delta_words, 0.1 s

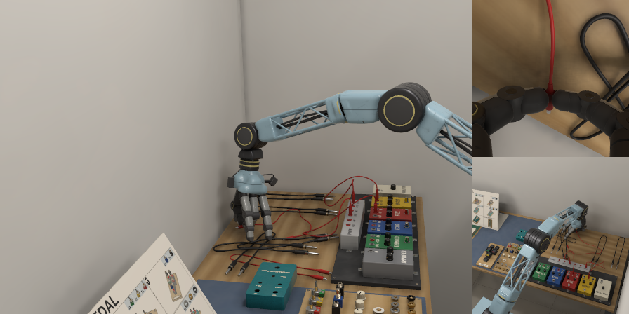R -11 695 1698, -13 98 -12, 44 -5 -90, 3, tips 0 -14 158, 30 101 173, 0 12 160, -30 100 174. Base. Camera 722, -1 27 96, 100 5 0

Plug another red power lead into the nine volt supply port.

R right 0 close 3t500509495i500495502m500487493r500496502 B500500500
